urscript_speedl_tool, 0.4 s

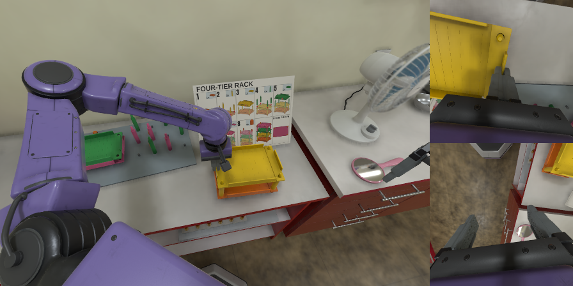R 366 319 132, 0 100 0, -49 0 87, 94. L 3 560 350, 1 100 0, -99 1 -13, 3. Base. Head 27 51. Camera 691, 0 78 63, 100 0 0

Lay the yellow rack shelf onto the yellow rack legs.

speedl(in_tool([0.000, 0.000, 0.000, 0.00, 0.00, 0.00]), a=5) # right
rq_move(0) # right
speedl(in_tool([0.000, 0.000, 0.001, -0.01, 0.00, 0.00]), a=5) # left
rq_move(151) # left
set_base([0.000, 0.000, 0.000])
set_head([0.00, 0.00])
